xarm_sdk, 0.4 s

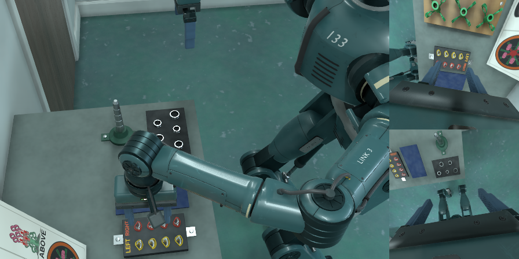R 406 -91 313, 0 0 -100, 0 -100 0, 110. L 546 264 132, 0 0 -100, 99 -13 0, 60. Base. Camera 562 753 978, -14 -63 -77, -98 20 1
right.set_servo_cartesian([406.4, -91.2, 313.0, -180.0, 0.0, 0.0])
right.set_gripper_position(850)
left.set_servo_cartesian([546.0, 263.8, 132.0, 179.9, -0.2, 82.7])
left.set_gripper_position(463)
base.move(0.0, 0.0, 0.0)

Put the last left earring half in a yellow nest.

finish()
